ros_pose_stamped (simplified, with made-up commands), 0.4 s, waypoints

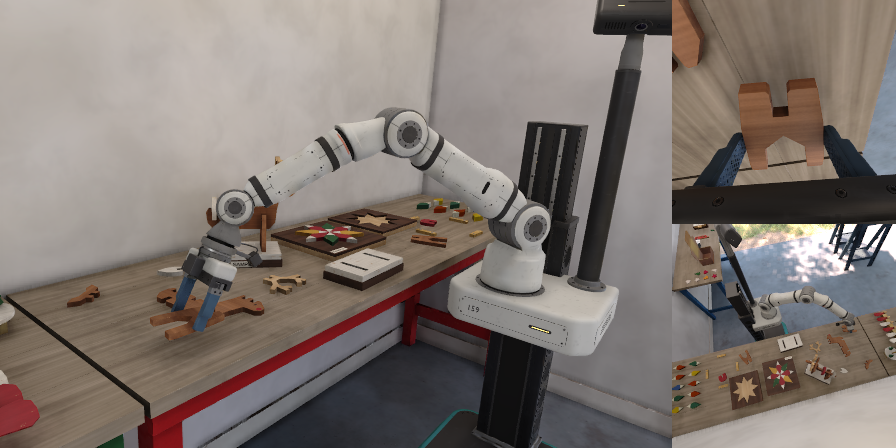R 736 -384 59, 45 -8 -89, 17 99 0, 78. Base. Camera 1272 357 490, -77 -58 -26, -61 79 5
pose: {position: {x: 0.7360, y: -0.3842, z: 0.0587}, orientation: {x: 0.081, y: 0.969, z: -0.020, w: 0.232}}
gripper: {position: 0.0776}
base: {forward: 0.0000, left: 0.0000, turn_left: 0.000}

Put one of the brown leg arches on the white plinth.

pose: {position: {x: 0.5839, y: -0.3831, z: 0.0834}, orientation: {x: 0.038, y: 0.994, z: -0.035, w: 0.102}}
gripper: {position: 0.0681}
base: {forward: -0.0001, left: 0.0000, turn_left: 0.000}
